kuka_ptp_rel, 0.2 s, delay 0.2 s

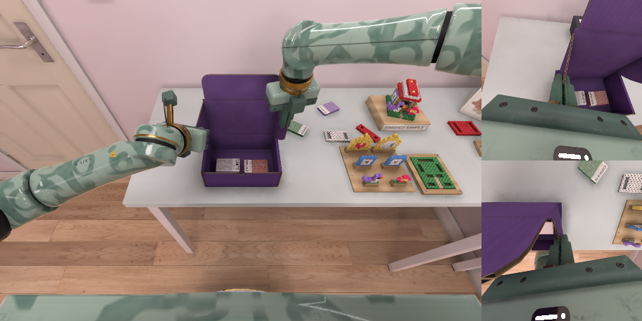R joints 101 21 -113 81 121 -83 68, 532 -116 193, 5 -1 -100, 23 -97 2, 2. L joints 47 38 -66 116 34 -82 83, 521 116 173, 76 -18 -62, -24 -97 -1, 2. Torso joints 406. Base. Head 0 55. Camera 117 0 612, 57 0 -82, 0 -100 0

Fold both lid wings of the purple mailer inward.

R: PTP_REL {A1 2.04, A2 -0.04, A3 -3.67, A4 7.11, A5 -9.39, A6 4.92, A7 12.85}
R: GRIP(0.2)
L: PTP_REL {A1 -4.44, A2 -3.43, A3 -1.19, A4 -0.98, A5 -11.48, A6 -3.65, A7 7.01}
L: GRIP(0.0)
SET_torso({t1 -1.3})
